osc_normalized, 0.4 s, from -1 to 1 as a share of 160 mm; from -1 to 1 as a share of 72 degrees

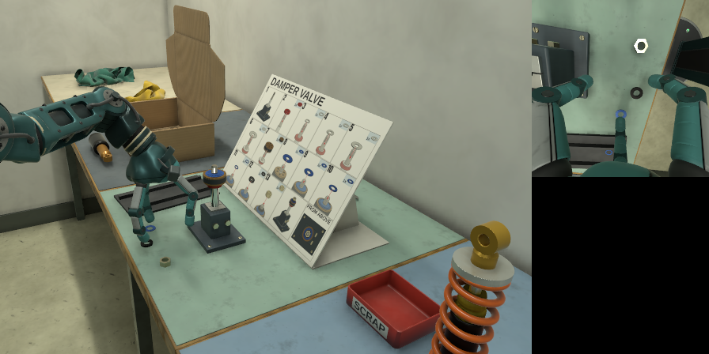R 350 100 40, 2 -17 -99, -92 37 -8, 91, tips 0 -54 153, 47 27 153, -46 27 152. Base. Camera 128 -654 501, 47 77 -42, 86 -51 3

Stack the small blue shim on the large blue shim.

[-0.033, 0.208, -0.004, 0.075, -0.002, -0.169, 0.24, 0.000, 0.082, -0.074, -0.070, -0.041, -0.077, 0.077, -0.046, -0.085, 0.000, 0.000, 0.000]
